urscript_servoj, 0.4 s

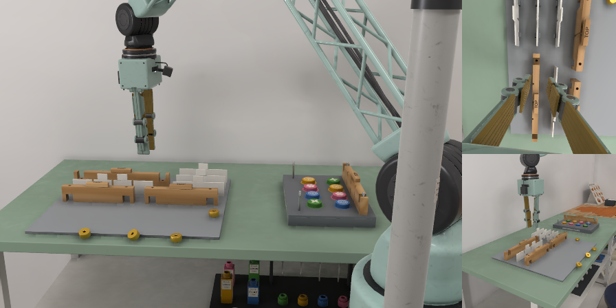R joints 4 36 92 -1 53 -34, 841 -60 142, -2 -1 -100, -51 86 0, 36. Torso joints 22. Base. Camera -242 838 530, 62 -73 -29, -76 -65 0
servoj([0.0674, 0.6255, 1.5986, -0.0187, 0.9330, -0.5876])
rq_move(203)
set_torso([0.022])
set_base([0.000, 0.000, 0.0000])

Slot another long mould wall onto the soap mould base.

servoj([0.0228, 0.7191, 1.4692, -0.0137, 0.9507, -0.6450])
set_base([0.000, 0.000, -0.0001])
